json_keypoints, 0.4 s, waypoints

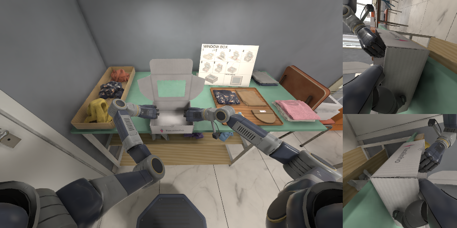R 566 -114 35, 65 3 -76, -5 100 0, 1, tips 15 36 124, 23 52 126, 4 52 125, -12 52 121, -28 51 109. L 581 111 40, 64 -10 -76, 16 99 1, 1, tips 14 -39 123, 21 -56 124, 5 -53 126, -13 -52 122, -28 -52 110. Base. Head 0 49. Camera 112 -1 586, 66 0 -75, 0 -100 0
{"right": {"points": [488.0, -117.4, 126.3, 566.8, -124.0, 35.4, 565.8, -103.3, 35.4], "thumb": [14.8, 36.1, 124.2], "index": [22.7, 51.7, 125.7], "middle": [3.9, 52.0, 124.7], "ring": [-12.3, 52.0, 121.0], "little": [-27.6, 51.4, 109.4]}, "left": {"points": [503.5, 123.4, 130.9, 582.6, 121.6, 40.0, 579.3, 101.1, 39.9], "thumb": [14.2, -38.8, 123.2], "index": [21.5, -55.7, 124.4], "middle": [4.9, -53.4, 126.4], "ring": [-12.7, -51.8, 121.8], "little": [-27.6, -51.8, 109.5]}, "base": [0.0, 0.0, 0.000], "head": [0.001, 0.849]}

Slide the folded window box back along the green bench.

{"right": {"points": [488.0, -117.6, 126.3, 566.8, -123.6, 35.4, 565.8, -103.7, 35.4], "thumb": [17.6, 63.8, 112.1], "index": [19.6, 36.0, 118.7], "middle": [4.2, 45.5, 121.7], "ring": [-11.5, 49.4, 120.5], "little": [-27.4, 49.7, 108.8]}, "left": {"points": [503.3, 125.3, 130.7, 582.5, 123.2, 40.0, 579.4, 103.5, 39.9], "thumb": [17.7, -62.2, 113.1], "index": [19.7, -43.9, 120.1], "middle": [4.8, -43.4, 121.1], "ring": [-12.5, -48.0, 120.0], "little": [-27.5, -51.5, 109.4]}, "base": [44.8, -12.2, 0.000]}
